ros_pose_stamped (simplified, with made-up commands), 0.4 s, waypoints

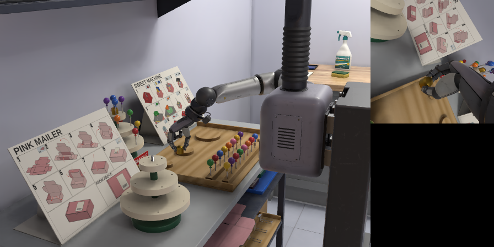R 473 -174 126, 0 0 -100, 89 45 0, 17, tips 13 23 104, 20 53 105, 5 51 104, -8 34 50. Base. Camera -163 1025 676, 43 -84 -32, -90 -44 -3
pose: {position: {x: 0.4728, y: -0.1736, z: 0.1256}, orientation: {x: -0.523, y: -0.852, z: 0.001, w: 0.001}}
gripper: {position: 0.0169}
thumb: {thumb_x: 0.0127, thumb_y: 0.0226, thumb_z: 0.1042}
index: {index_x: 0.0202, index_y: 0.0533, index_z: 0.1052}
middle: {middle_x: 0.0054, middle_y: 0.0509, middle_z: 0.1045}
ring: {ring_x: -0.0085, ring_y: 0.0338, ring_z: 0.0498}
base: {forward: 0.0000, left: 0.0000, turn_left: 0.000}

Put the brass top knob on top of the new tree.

pose: {position: {x: 0.4560, y: -0.0799, z: 0.1746}, orientation: {x: -0.411, y: -0.912, z: 0.001, w: 0.001}}
gripper: {position: 0.0020}
thumb: {thumb_x: 0.0146, thumb_y: 0.0396, thumb_z: 0.0992}
index: {index_x: 0.0185, index_y: 0.0424, index_z: 0.1023}
middle: {middle_x: 0.0052, middle_y: 0.0431, middle_z: 0.1017}
ring: {ring_x: -0.0085, ring_y: 0.0348, ring_z: 0.0481}
